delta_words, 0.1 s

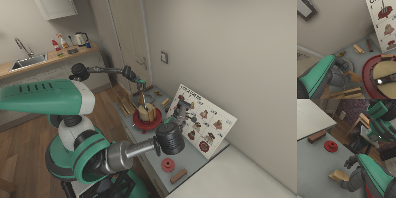R 66 756 516, 0 100 -1, -84 0 -54, 44, tips 15 18 124, 24 76 125, 6 76 125, -10 40 66, -21 38 59. L -129 635 850, -9 99 -15, -72 -16 -67, 6, tips 15 -37 124, 23 -58 125, 6 -58 125, -10 -42 56, -22 -42 51. Base. Camera 831, -7 64 76, 99 11 0

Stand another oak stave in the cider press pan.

R right 0 tipaway 0t500500500i500500500m500500500r500500499l500500500 L right 59 up 9 near 17 tipnear 3 ccw 5 tipleft 1 close 6t502482493i499510497m500508496r500500500l500500500 B500500500
